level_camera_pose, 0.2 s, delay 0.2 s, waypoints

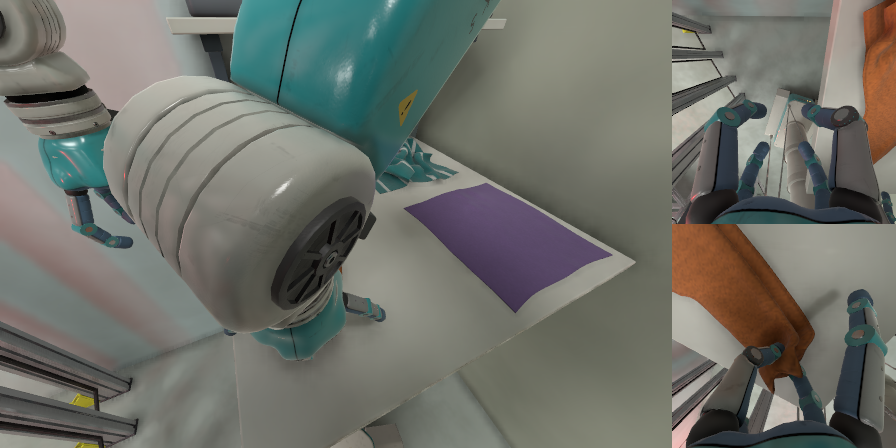R -33 258 117, -1 97 22, 9 22 -97, 0, tips 0 -8 124, 83 0 118, 0 6 123, -85 0 118. L -257 204 229, 0 100 1, 36 -1 93, 55, tips 0 34 123, 34 0 123, 0 -34 123, -34 0 124. Base. Head -6 42. Camera 296, 0 67 74, 100 0 0
R492565279499597522509522403000t500500500i500500500m500500500r500500500 L436551307500600501536499593055t500500500i500500500m500500500r500500500 B500500500 E500500

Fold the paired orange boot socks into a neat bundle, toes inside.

R491559282499598518513518402000t500529477i492500504m500465466r504500502 L436551307499600502536498593055
